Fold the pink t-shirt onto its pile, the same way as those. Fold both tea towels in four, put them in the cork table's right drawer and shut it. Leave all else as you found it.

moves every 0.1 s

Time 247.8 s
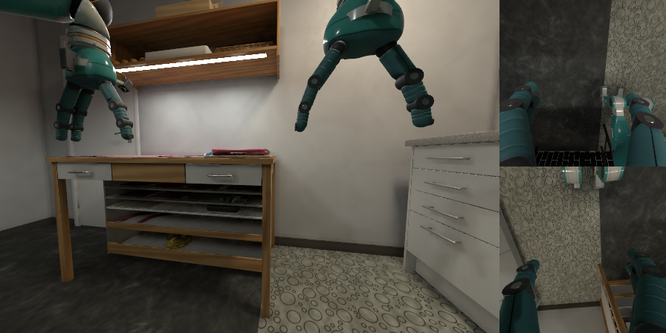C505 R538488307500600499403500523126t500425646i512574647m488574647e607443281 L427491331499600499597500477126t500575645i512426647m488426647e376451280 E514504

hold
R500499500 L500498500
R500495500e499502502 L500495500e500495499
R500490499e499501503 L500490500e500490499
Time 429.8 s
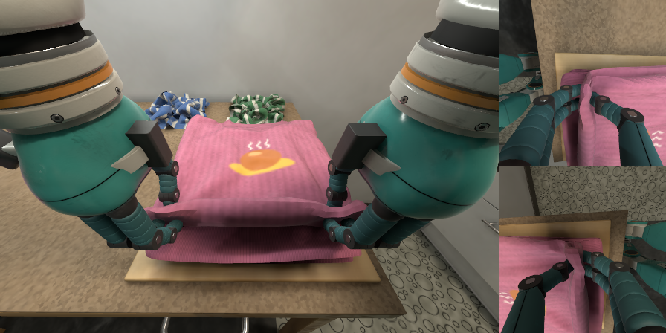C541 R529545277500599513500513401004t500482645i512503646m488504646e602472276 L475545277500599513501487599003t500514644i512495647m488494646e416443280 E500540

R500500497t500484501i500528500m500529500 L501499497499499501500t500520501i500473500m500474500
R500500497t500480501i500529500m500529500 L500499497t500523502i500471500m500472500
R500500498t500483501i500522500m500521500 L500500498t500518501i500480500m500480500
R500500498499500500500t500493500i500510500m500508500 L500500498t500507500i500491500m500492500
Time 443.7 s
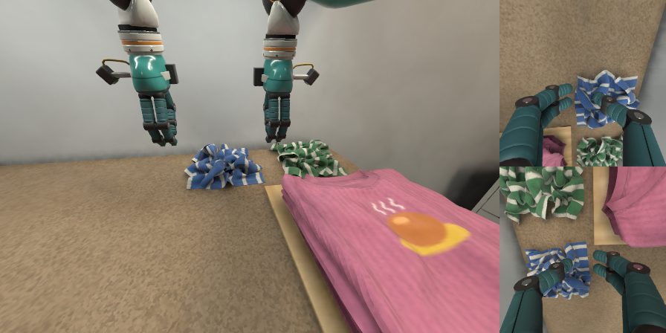C529 R513532347498599512515512402029t500477645i512523646m488523646e575467294 L457532339499599512486488598029t500523645i512477646m488477646e418450270 E491529

R486537509493500499500t500507498i500494499m500494499 L510537513493500499500t500494498i500505499m500505499
R486537509492500499500t500516495i500488497m500488497 L510537513493499499500t500485495i500512497m500512497
R487535509493499499500t500503499i500498499m500498499 L509535513493499499500t500498500i500502500m500502500
R493522506496499499500t500495502i500503501m500503501 L505522508496500500500t500505502i500497501m500498501
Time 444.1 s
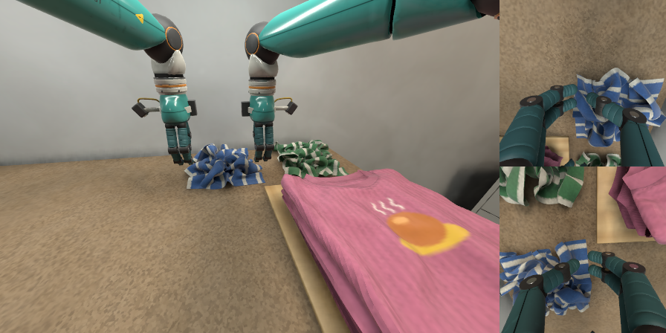C529 R507547350500600500516500401014t500485643i512516645m488516645e558478295 L461547343500600501485499599015t500515643i512483645m488483645e433467276 E491529

R498507502 L502506503499500500500
hold
hold
Ri500501500
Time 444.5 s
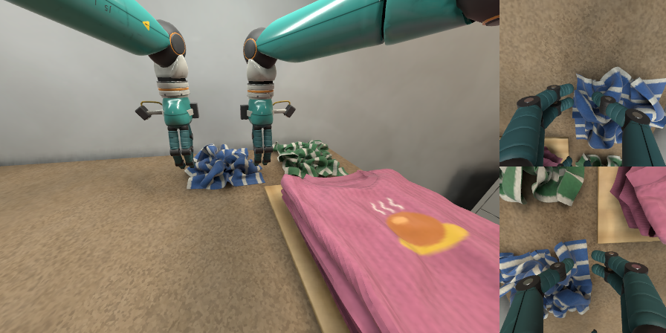C529 R507548350500600501516501401025t500478645i512521646m488521646e556479294 L462548344500600501485499599026t500522645i512479647m488479646e435469277 E491529

R500500501t500499500m500501500
hold
R501498500
hold
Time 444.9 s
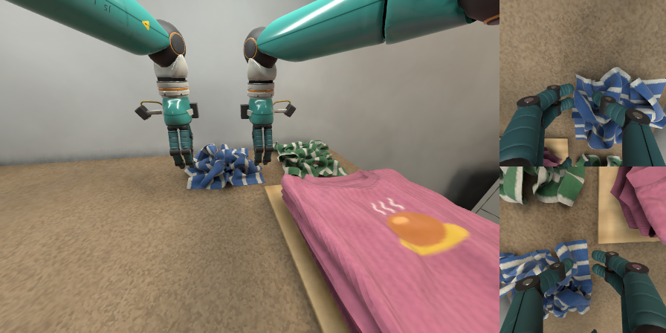C529 R507547350500600501516501401027t500477645i512521646m488522646e556479294 L461548344500600501485499599026t500522645i512479647m488479646e435469277 E491529

hold
hold
R500505499 L500505500
R500510499 L500510499
R500512499 L501512499
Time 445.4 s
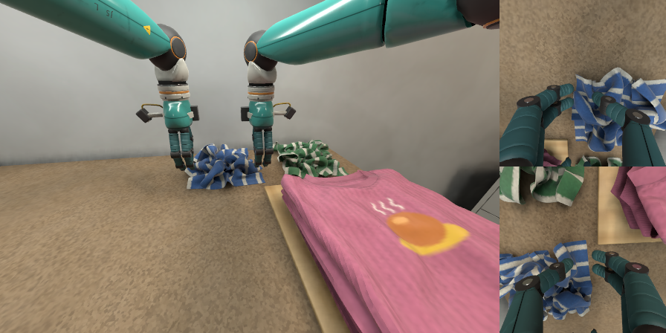C529 R507550350500600501516501401027t500477645i512521646m488522646e556480294 L462550344500600501485499599026t500522645i512479647m488479646e435470277 E491529

R500511500500501500500 L501511500
R500511500 L501510499
R500511499499500500500 L500510498
R500510499 L500511498499500500500
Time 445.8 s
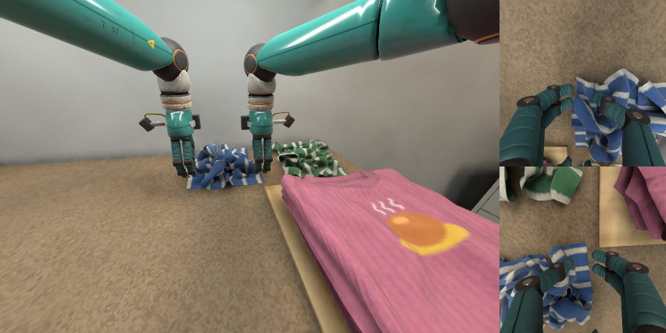C529 R507554350500600500515500401027t500477645i512521646m488522646e554482294 L462554343500600501485499599026t500522645i512479647m488479646e436473277 E491529

R499510500 L501511498
R499511501 L502511498
R500510502 L500510497
R500510502 L500510496
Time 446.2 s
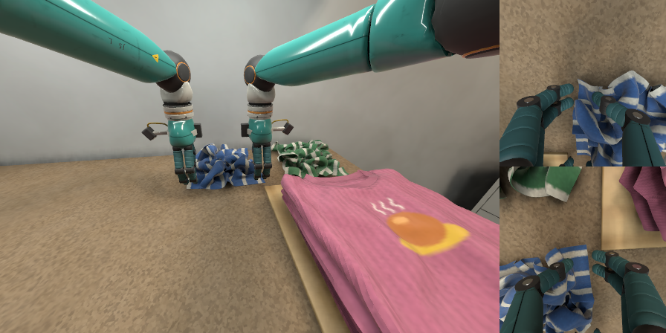C529 R507559350500600500515500401027t500477645i512521646m488522646e552485293 L462559342500600500485500599026t500522645i512479647m488479646e437476276 E491529

R499509503 L500509496
R499508506 L500508496
R499507508 L500507496
R499504505 L500504497
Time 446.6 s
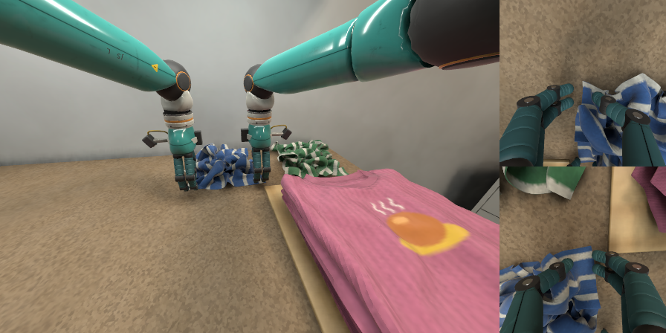C529 R507563353500600500515500401027t500477645i512521646m488522646e545487291 L462563340500600500485500599026t500522645i512479647m488479646e436477276 E491529

hold
hold
hold
hold
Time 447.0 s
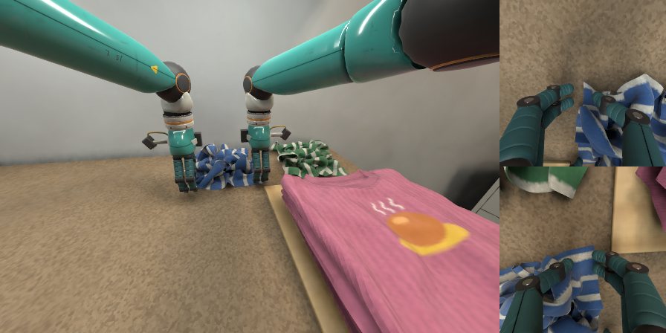C529 R507563353500600500515500401027t500477645i512521646m488522646e544488291 L462563340500600500485500599026t500522645i512479647m488479646e435477276 E491529

hold
L500500499
R500500499 L501500498
hold
hold
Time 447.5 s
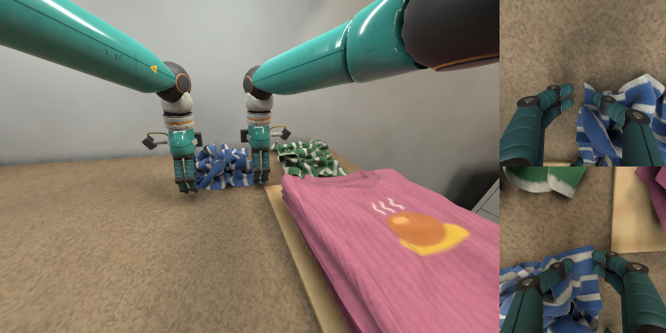C529 R507563353500600500515500401027t500477645i512521646m488522646e545488291 L463563340500600500485500599026t500522645i512479647m488479646e435477276 E491529

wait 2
R500501500
R500503500 L500502500
R500503500 L500503500
R500503500 L500503500
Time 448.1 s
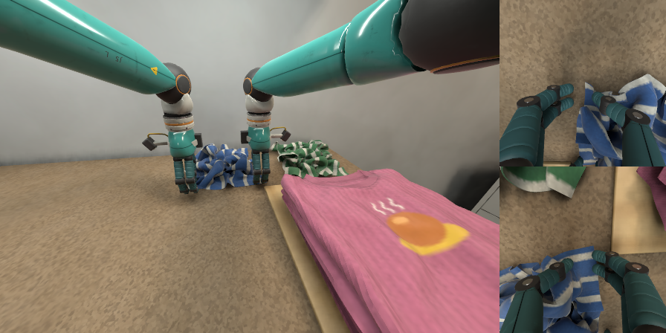C529 R507564353500600500515500401027t500477645i512521646m488522646e544488291 L463564339500600500485500599026t500522645i512479647m488479646e435477276 E491529

R500503500 L500503500
L500503500
R500503500 L500503500
L500502501
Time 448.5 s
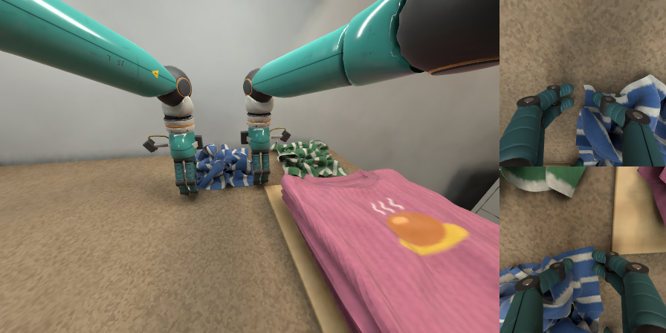C529 R507564353500600500515500401027t500478645i512521646m488522646e544488291 L463565340500600500485500599026t500522645i512479647m488479646e435478276 E491529

hold
L500501500
L499502500
hold
Ri500500501m500499501
Rt500499501 L499502500t500501501
hold
R500502500
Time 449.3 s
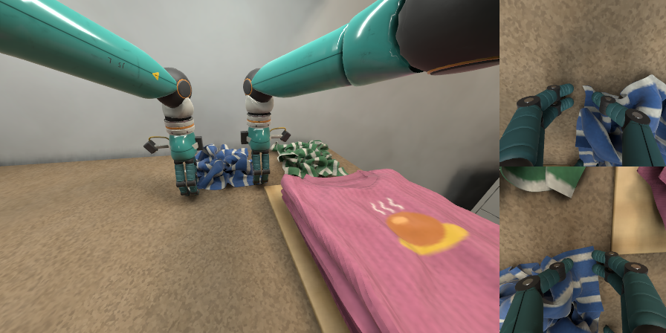C529 R507564353500600500515500401027t500477646i512521647m488521647e543488291 L463565340500600500485500599026t500522645i512479647m488479646e435479276 E491529

Ri500501500 L499503500t500502501
hold
hold
R500503500t500506500i500494500m500494500 Lt500496500i500505500m500504500
L499502501t500495500
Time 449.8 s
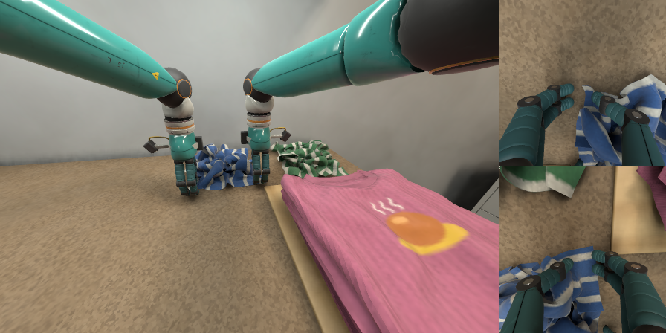C529 R507564353500600500515500401024t500478646i512519647m488521647e544488291 L463565340500600501485499599023t500521645i512480647m488480646e435479276 E491529

R500504499 Li500505500m500504500
Rt500507499i500494499m500499499 L499503501t500495500i500505500m500504500
Rt500507499i500494499 L499503501t500495500i500505500m500504500
R501503499i500494499 Lt500495500i500505500m500504500
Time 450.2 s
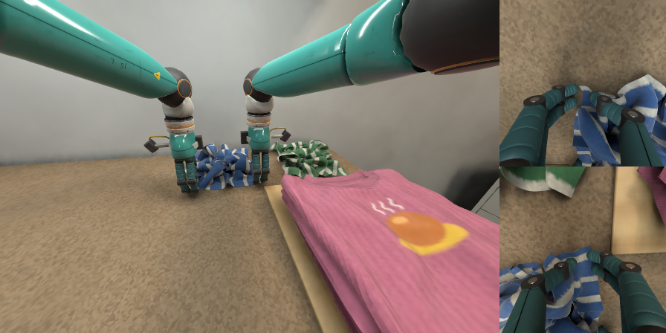C529 R507564353500600500515500401016t500483646i512513646m488520647e545488291 L462565341500600501485499599014t500517646i512486647m488485646e436479276 E491529

Rt500501500i500495500 L499503500t500495500i500505500m500504500
Ri500496500 Lt500500499i500505500m500504500
Ri500496500 L500503498t500501500i500505500m500504500
Ri500495500 Li500505500m500505500
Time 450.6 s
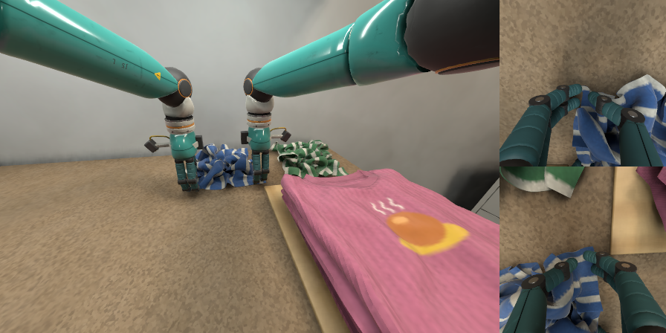C529 R507564353500600501515501401013t500484646i512508646m488520646e546488291 L463565341500600500485500599009t500517645i512491647m488490646e437479276 E491529

Ri500495500 Li500506500m500505500
Ri500495500 Li500506500m500505500
Ri500495500 Li500506499m500505500
Rt500502499i500499499 Li500505499m500505500
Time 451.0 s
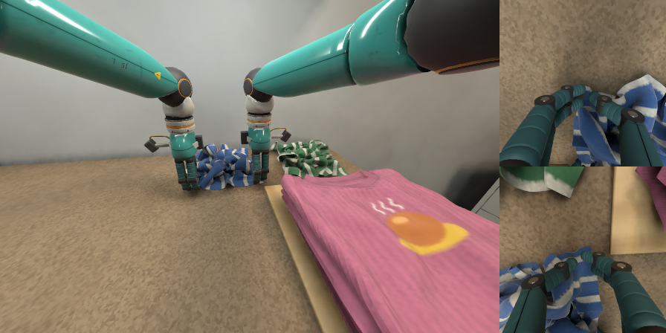C529 R507564353500600500515500401012t500483646i512505647m488520646e546488291 L462565341500600500485500599005t500517646i512496647m488494647e437479276 E491529

Rt500507497i500495497m500496499 Li500504499m500505500
Rt500513495i500491496m500491498 Lt500496499i500503499m500502499
Rt500516493i500489494m500489496 Lt500490497i500507497m500505497
R500503500t500512495m500491497 L499502499t500485494i500511494m500508495
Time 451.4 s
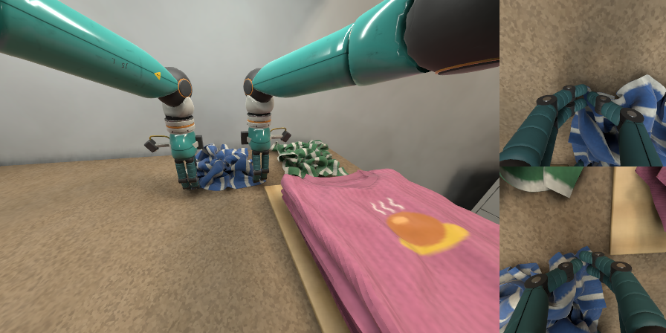C529 R507564352500600500515500401000t500492643i512503646m488511644e546488291 L462565341500600500485500599000t500513645i512500646m488500645e437479276 E491529

R500503500t500510496i500489495 L500502499t500485494i500512494m500509496
hold
L500502500
Rm500498499 Lt500492496m500506497
Rt500509496i500488495m500498500
L500502500
hold
Rm500498499
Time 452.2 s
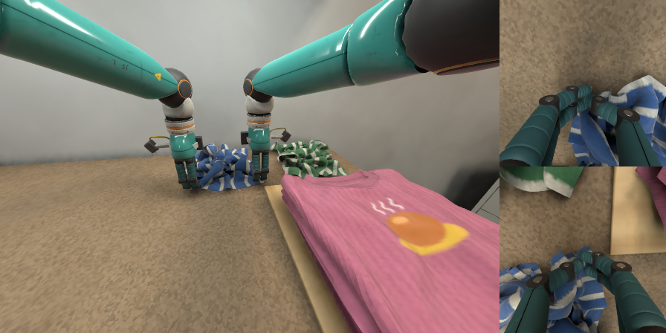C529 R507564353500600500515500401000t500493643i512503646m488508643e545488291 L462566341500600500485500599000t500507642i512504644m488503644e437480276 E491529

Ri500487495 Li500507497
R500502499t500510496 L500501500
R500499498 L500498498
R501496496m500498500 L500494496
R501493496i500487494m500497500 L499492495
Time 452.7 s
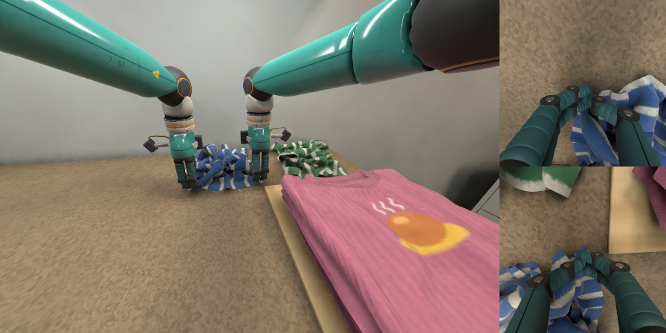C529 R507563351500600500515500401000t500493644i512503647m488508643e548488292 L462564340500600500485500599000t500507642i512504645m488503644e435478276 E491529

R501492496t500511495 L499492495
R500493495i500486494m500497499 L500492495
R500493495 L500492496i500507496
R500493496m500497499 L499493496
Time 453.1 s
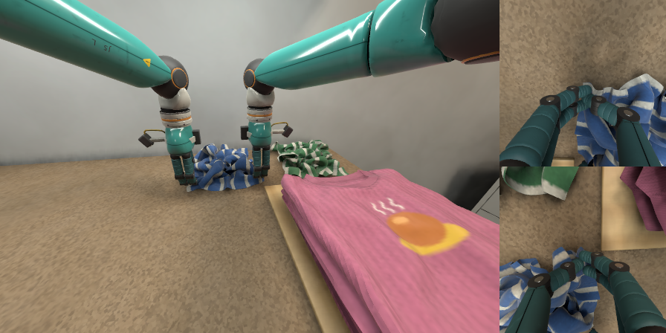C529 R507560350500600500515500401000t500493644i512502647m488507644e553486293 L462561338500600500485500599000t500507642i512504645m488503644e431474276 E491529

R500494496t500512494 L499494496
R500497497
R500499499m500497499 L500499499i500503497m500504498
hold
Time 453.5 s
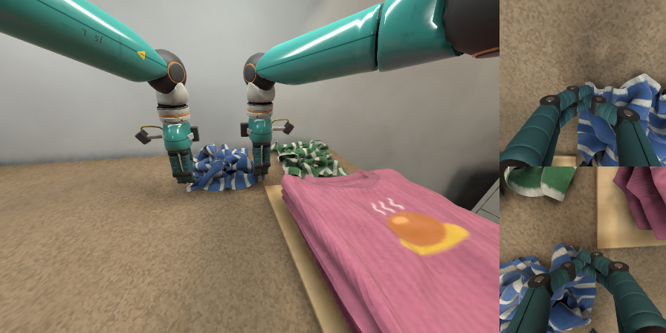C529 R507558348500600500515500401000t500493644i512502647m488507644e555485293 L462559337500600500485500599000t500507642i512504644m488503644e430472276 E491529

Lt500494497i500502497m500502498
R500500500 L500498500t500501501i500497501m500497501
L500485501501500500500t500505502i500494502m500495502
L499474501
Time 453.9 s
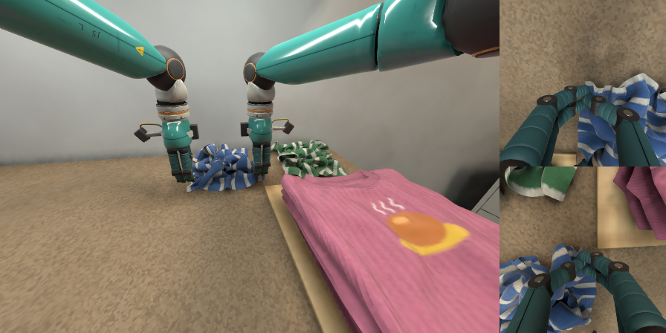C529 R507558348500600500515500401000t500493644i512502647m488507644e555485293 L462556337500600500485500599000t500507643i512501645m488501645e429470275 E491529

L499471501m500496501
L500475500
L500484500t500499500i500501500m500500499
Lt500493497i500506497m500505497
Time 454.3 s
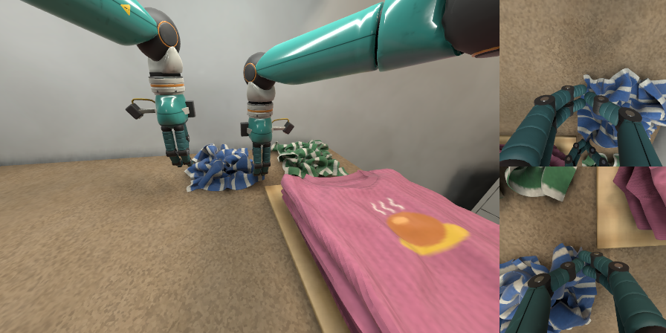C529 R507557349500600500515500401000t500493644i512502647m488507644e555485293 L462545337500600501485499599000t500511644i512498646m488498645e427463275 E491529

L500500500t500488495i500509496m500509496
hold
Lt500496498i500503498m500503499
L500500500t500504502i500498501m500498502
Lm500498501
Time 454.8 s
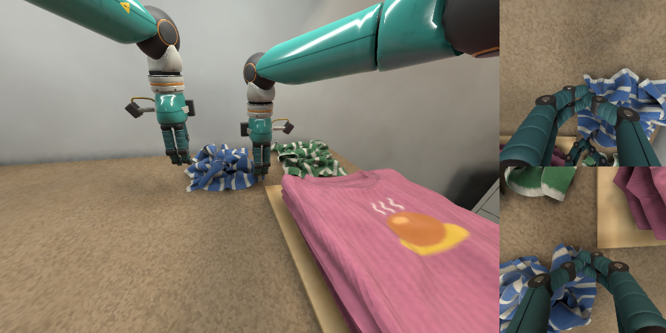C529 R507558348500600500515500401000t500493644i512502647m488507644e555485293 L462545337500600501485499599000t500508643i512500645m488500645e427463275 E491529

L500500501t500503501
Lt500499500i500501500m500501500
L500500500t500493497i500505498m500505498
Lt500488495i500509496m500509496
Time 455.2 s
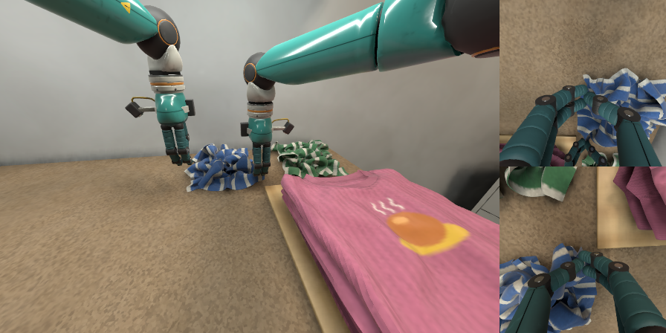C529 R507558349500600500515500401000t500493644i512502647m488507644e555485293 L462545337500600501485499599000t500509644i512499645m488499645e427463275 E491529

Lt500491496i500507497m500507497
Lt500496498i500503498m500503498
Lt500510504i500487505m500487505
Lt500537509i500465509m500464509
Lt500555506i500439505m500437504
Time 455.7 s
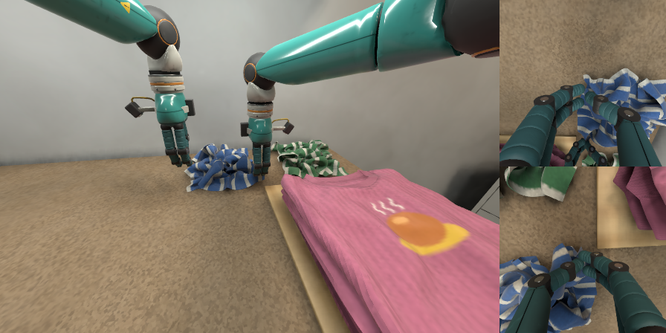C529 R507558349500600500515500401000t500493644i512502647m488507644e555485293 L462545337500600501485499599012t500518648i512489650m488489650e427463275 E491529

Lt500550501i500443499m500446500
Lt500533495i500464496m500465496
Lt500519494i500478494m500477494
Lt500512496i500487496
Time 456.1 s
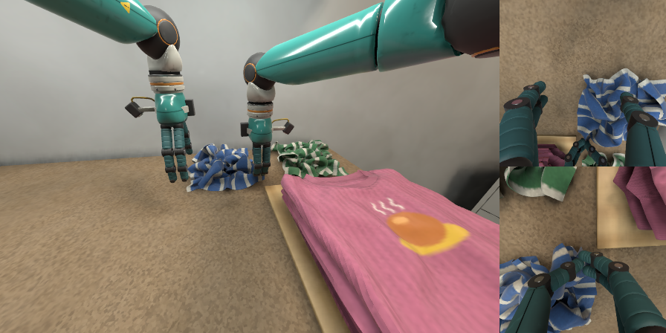C529 R507558348500600500515500401000t500493644i512502647m488507644e555485293 L462545337500600501485499599117t500569648i512435650m488435650e427463275 E491529

Lt500507497
L500501501t500494499i500504498m500504498
L500502503t500488499i500511499m500511499
L501503505t500489499
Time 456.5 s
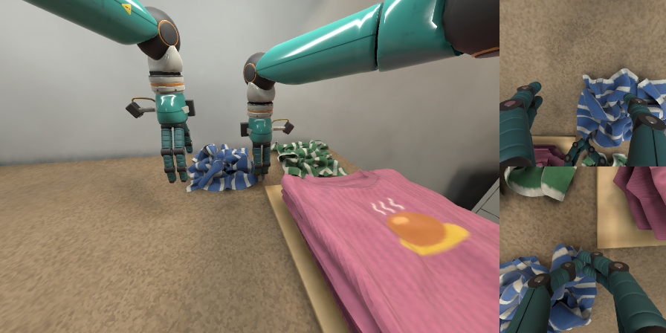C529 R507558348500600500515500401000t500493644i512502647m488507644e555485293 L462545338500600501485499599117t500568646i512434647m488433647e428464275 E491529

L501504506t500490499i500510499m500511499
L501504506t500493500i500511500m500512500
L501503506t500493500i500512500m500512500
L501503506t500494500i500512500m500513500
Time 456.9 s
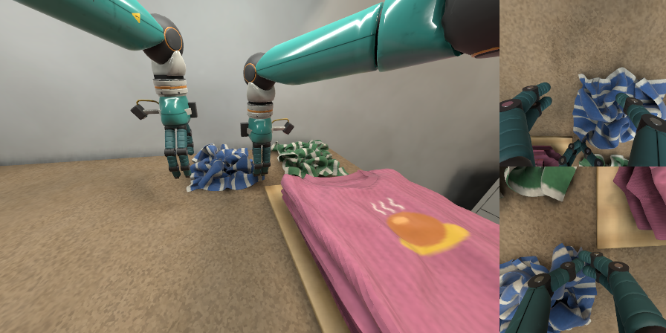C529 R507558348500600500515500401000t500493644i512502647m488507644e555485293 L462547340500600501485499599096t500559645i512445647m488445646e431466276 E491529

L501504506t500494500i500512500m500512500
L500503505t500493500i500512500m500512500
Lt500492500i500512500m500512500
Lt500491500i500512500m500512500
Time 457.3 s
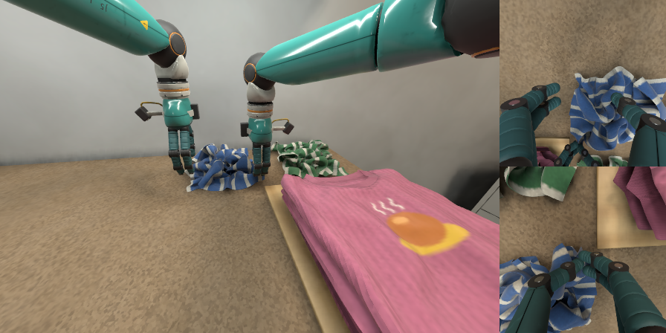C529 R507558348500600500515500401000t500493644i512502647m488507644e555485293 L462548343500600501485499599072t500550646i512461647m488461647e434468276 E491529

Lt500491500i500512500m500512500
Lt500491500i500512500m500512500
Lt500489500i500505500m500505500
L500500500499500500500t500488500i500505500m500505500
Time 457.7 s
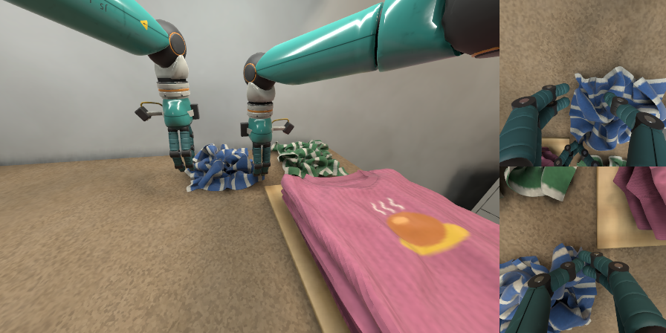C529 R507558348500600500515500401000t500493644i512502647m488507644e555485293 L462548342500600501485499599048t500539646i512473647m488474647e433468276 E491529

Lt500488500i500503500
Lt500498500i500502500m500501500
Lt500496499i500506499m500506499
Lt500495500i500501500m500501500
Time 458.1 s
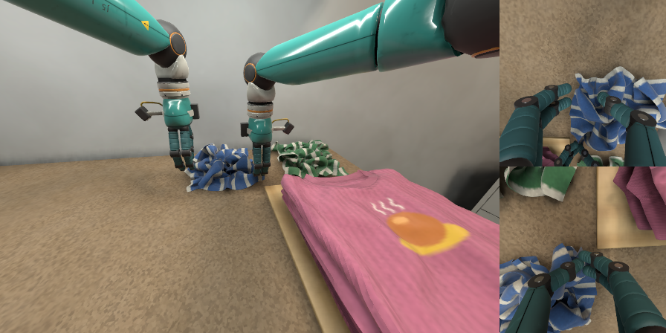C529 R507558348500600500515500401000t500493644i512502647m488507644e555485293 L462548342500600500485500599037t500530645i512476647m488476646e434469276 E491529

Lt500493499i500504499m500504499
Lt500499500i500499500m500498500
Lt500499500
hold
hold
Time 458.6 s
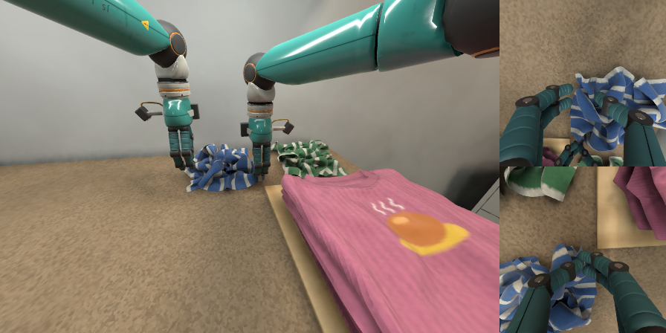C529 R507558348500600500515500401000t500493644i512502647m488507644e555485293 L462548342500600500485500599031t500525645i512477646m488476646e434469276 E491529

hold
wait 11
L500506502
L500512503
L500514503
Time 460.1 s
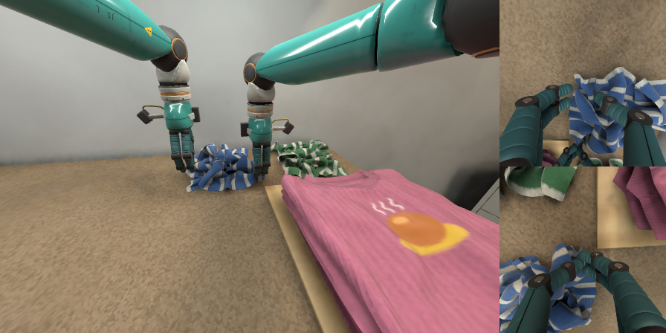C529 R507558348500600500515500401000t500493644i512502647m488507644e555485293 L462550343500600500485500599031t500525645i512477646m488476646e436471277 E491529

L499513503
L500513502
L500514501
L500514501
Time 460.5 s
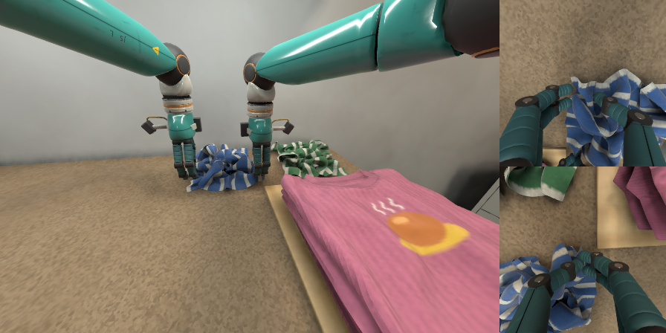C529 R507558348500600500515500401000t500493644i512502647m488507644e555485293 L462556344500600500485500599031t500525645i512477646m488476646e439476277 E491529

L500514501
L500514500
L500513500
L500507500
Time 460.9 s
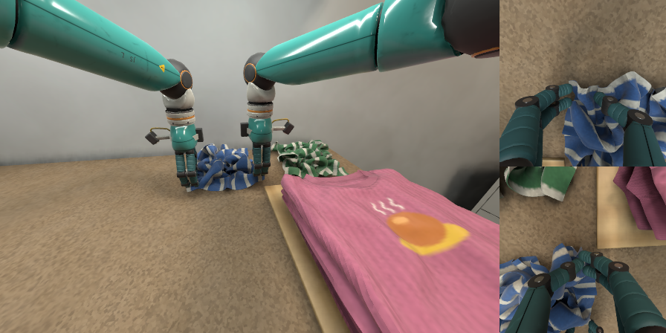C529 R507558348500600500515500401000t500493644i512502647m488507644e555485293 L462562344500600500485500599031t500525645i512477646m488476646e441480276 E491529

L500502500
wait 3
Lt500500501
L500501500
L500502500
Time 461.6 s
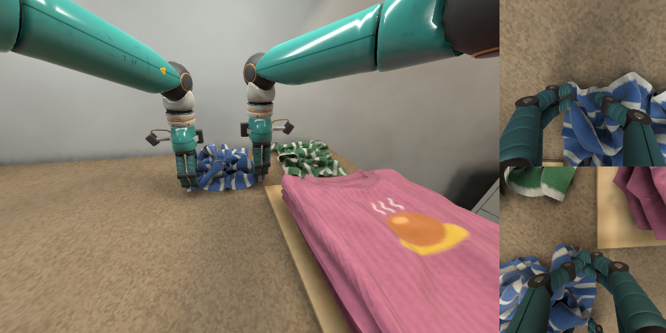C529 R507558348500600500515500401000t500493644i512502647m488507644e555485293 L462563344500600500485500599030t500524646i512477646m488476646e442481276 E491529

L500503500
hold
L500503499
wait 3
L499503499
hold
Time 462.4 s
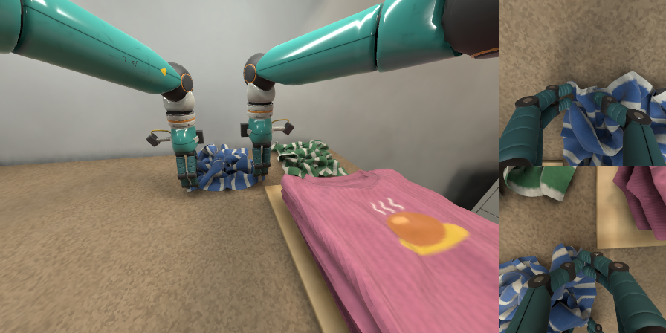C529 R507558348500600500515500401000t500493644i512502647m488507644e555485293 L462563345500600501485499599030t500524646i512477646m488476646e442481276 E491529

hold
Lt500501500
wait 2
Lt500499500
hold
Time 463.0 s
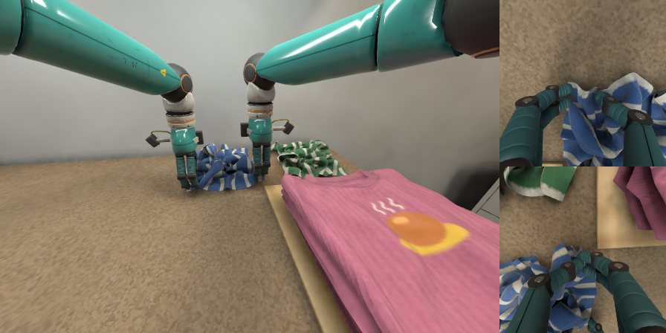C529 R507558348500600500515500401000t500493644i512502647m488507644e555485293 L462564344500600500485500599032t500526646i512477646m488476646e442481276 E491529

hold
hold
hold
hold
Lt500494500i500504501m500504501
